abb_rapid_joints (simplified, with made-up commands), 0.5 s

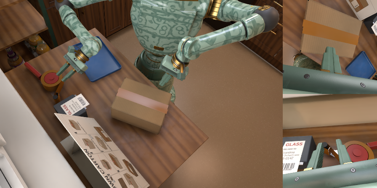R joints 53 68 -64 123 35 -105 -61, 529 -421 144, 73 -53 -43, -53 -84 14, 30. L joints 136 26 -123 108 -83 54 52, 502 52 248, 24 -31 -92, -11 -95 30, 0. Torso joints 290. Base. Camera 1070 6 1054, -52 -3 -86, -22 97 9
T_ROB_R: MoveAbsJ [52.9,68.0,-64.1,123.5,35.4,-105.0,-61.1], v10, fine, tool0;
T_ROB_R: g_MoveTo 29.8;
T_ROB_L: MoveAbsJ [136.5,26.2,-123.0,107.9,-82.7,53.6,52.0], v10, fine, tool0;
T_ROB_L: g_MoveTo 0.0;
Set_torso [290.5];
Set_base [0.0,0.0,0.0];

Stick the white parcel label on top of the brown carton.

T_ROB_R: MoveAbsJ [56.8,60.0,-83.7,122.3,5.3,-107.5,-85.6], v200, fine, tool0;
T_ROB_L: MoveAbsJ [136.4,26.2,-123.1,107.9,-82.7,53.5,52.0], v10, fine, tool0;
Set_base [0.0,-0.3,0.0];
